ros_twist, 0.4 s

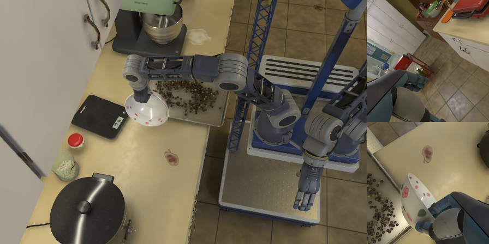R 233 -654 208, -71 -1 -70, 70 1 -71, 0, tips 13 33 104, 18 43 106, 3 44 105, -10 47 102. L 589 -98 349, 0 0 -100, -100 0 0, 81, tips 13 10 103, 18 -89 104, 3 -89 105, -11 -90 102. Camera 1013 -343 1341, -51 -11 -86, -20 98 -1

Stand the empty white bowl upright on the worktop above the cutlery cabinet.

right_twist: {linear: {x: 0.097, y: -0.005, z: -0.032}, angular: {x: 0.01, y: -0.70, z: 0.00}}
right_gripper: {position: 0.000}
right_thumb: {thumb_x: 0.000, thumb_y: 0.000, thumb_z: 0.000}
right_index: {index_x: 0.000, index_y: 0.000, index_z: 0.000}
right_middle: {middle_x: 0.000, middle_y: 0.000, middle_z: 0.000}
right_ring: {ring_x: 0.000, ring_y: 0.000, ring_z: 0.000}
left_twist: {linear: {x: 0.000, y: 0.000, z: 0.000}, angular: {x: 0.00, y: 0.00, z: 0.00}}
left_gripper: {position: 0.081}
left_thumb: {thumb_x: 0.000, thumb_y: 0.000, thumb_z: 0.000}
left_index: {index_x: 0.000, index_y: 0.000, index_z: 0.000}
left_middle: {middle_x: 0.000, middle_y: 0.000, middle_z: 0.000}
left_ring: {ring_x: 0.000, ring_y: 0.000, ring_z: 0.000}
